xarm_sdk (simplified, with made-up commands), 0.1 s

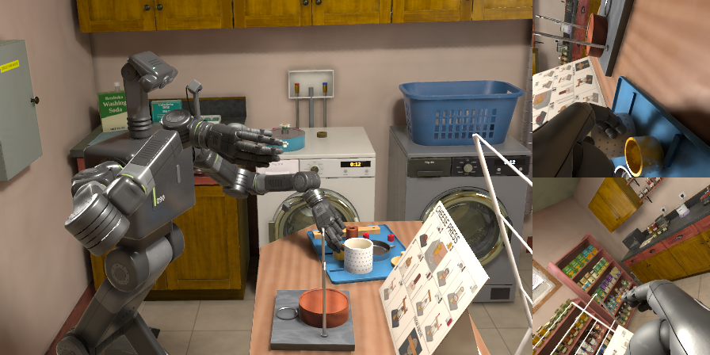R 474 -160 525, 80 57 -16, 59 -81 4, 96, tips 15 -12 123, 21 106 124, 4 106 125, -13 107 122, -28 104 102. L 448 352 54, 55 21 -81, -36 93 0, 64, tips 15 -7 124, 24 -85 125, 6 -88 125, -10 -40 66, -21 -39 60. Base. Camera 1035 -1310 874, -42 85 -32, 90 44 -3
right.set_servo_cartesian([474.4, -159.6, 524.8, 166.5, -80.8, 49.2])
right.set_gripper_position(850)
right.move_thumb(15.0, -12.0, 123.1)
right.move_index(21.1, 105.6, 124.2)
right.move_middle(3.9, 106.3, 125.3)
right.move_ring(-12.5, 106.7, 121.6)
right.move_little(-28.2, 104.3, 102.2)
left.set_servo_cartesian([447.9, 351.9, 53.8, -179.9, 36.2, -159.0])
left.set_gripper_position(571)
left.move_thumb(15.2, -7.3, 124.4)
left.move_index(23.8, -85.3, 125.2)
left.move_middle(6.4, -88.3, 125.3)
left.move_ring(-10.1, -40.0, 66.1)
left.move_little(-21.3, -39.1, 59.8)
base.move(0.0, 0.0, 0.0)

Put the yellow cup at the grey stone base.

right.set_servo_cartesian([474.5, -159.5, 524.8, 166.3, -80.8, 49.4])
left.set_servo_cartesian([448.1, 352.4, 35.0, -179.9, 36.2, -159.0])
left.set_gripper_position(494)
left.move_thumb(15.2, -16.3, 124.4)
left.move_index(23.8, -81.3, 125.2)
left.move_middle(6.4, -82.3, 125.3)
left.move_ring(-10.2, -40.0, 65.5)
left.move_little(-21.2, -39.1, 59.0)
